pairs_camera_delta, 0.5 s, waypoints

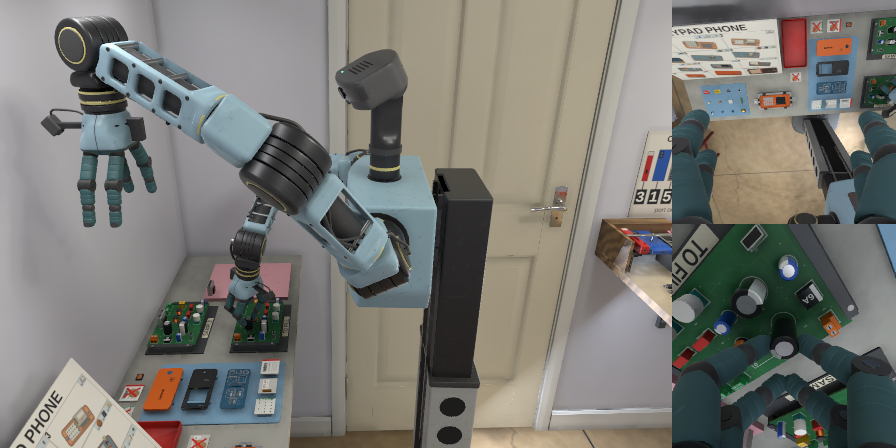R -239 236 1344, -16 85 51, -60 32 -73, 17, tips 18 -16 131, 19 17 131, -19 7 130, -19 -5 130. L -317 -36 769, 1 91 41, 5 -41 91, 112, tips 19 66 131, 19 -66 131, -19 -66 131, -19 66 131. Base. Camera 813, 0 -91 -41

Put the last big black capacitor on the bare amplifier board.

R: position x=+0 y=+4 z=+2 rotation rx=+0.0 ry=+0.5 rz=+0.2 grip=-15 thumb thumb_x=+0 thumb_y=+6 thumb_z=-2 index index_x=+0 index_y=-11 index_z=-4 middle middle_x=+0 middle_y=-10 middle_z=-5 ring ring_x=+0 ring_y=+9 ring_z=-4 | L: rotation rx=+0.0 ry=+0.0 rz=+0.1 | base forward=+0 left=+0 turn_left=+0.0
